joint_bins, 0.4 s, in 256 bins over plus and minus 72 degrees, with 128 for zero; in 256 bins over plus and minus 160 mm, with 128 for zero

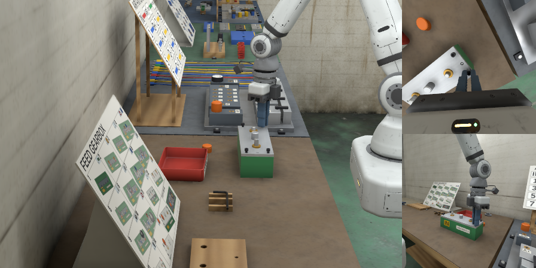R joints 27 19 129 0 32 -1, 411 -175 82, 0 1 -100, -43 -90 0, 8. Torso joints 525. Base. Camera 408 1660 672, 9 -94 -33, -99 -10 1

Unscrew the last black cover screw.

128 128 128 128 128 36 0 128 128 128 128
